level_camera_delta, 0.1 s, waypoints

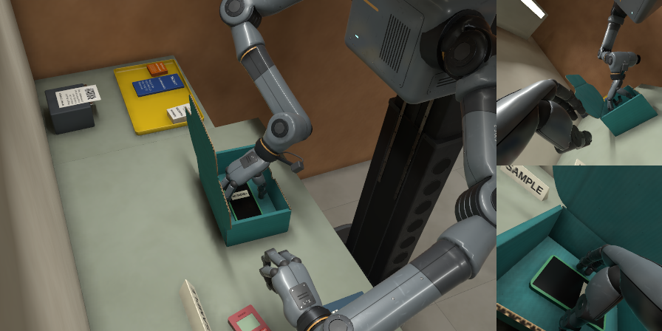R 36 956 850, 0 100 1, -95 1 -32, 82, tips 17 -2 124, 28 96 125, 6 96 124, -13 41 67. L 98 824 543, -34 71 62, 34 71 -62, 30, tips 17 -24 124, 26 -70 125, 6 -70 125, -13 -40 67. Base. Camera 979, 4 70 71, 100 -5 0

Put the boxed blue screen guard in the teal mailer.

R500465501500500500499t500500500i500500500m500500500r500500500 L500500500500500499501t500500500i500500500m500500500r500500500 B500500500
